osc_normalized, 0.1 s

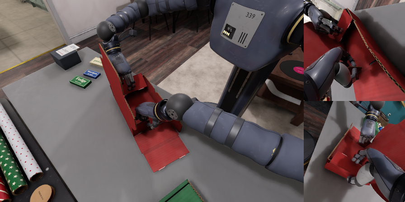R 518 -165 75, 0 3 -100, 4 100 3, 51, tips 14 15 124, 24 80 125, 6 80 125, -10 40 66, -22 39 59. L 535 36 25, 35 -1 -94, -7 100 -4, 0, tips 16 -34 107, 20 -48 106, 6 -49 65, -10 -43 56, -22 -41 51. Base. Camera 644 337 526, -28 -59 -75, -88 47 -5

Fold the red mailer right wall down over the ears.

[-0.004, 0.011, 0.004, 0.024, -0.002, 0.000, -0.06, 0.001, -0.007, 0.000, 0.000, 0.000, 0.000, 0.000, 0.000, 0.000, 0.000, 0.000, 0.000, 0.000, 0.000, 0.000, 0.000, 0.000, 0.000, 0.000, 0.000, 0.000, 1.00, 0.000, 0.000, 0.000, 0.000, 0.000, 0.000, 0.000, 0.000, 0.000, 0.000, 0.000, 0.000, 0.000, 0.000, 0.000, 0.000, 0.000, -0.001]
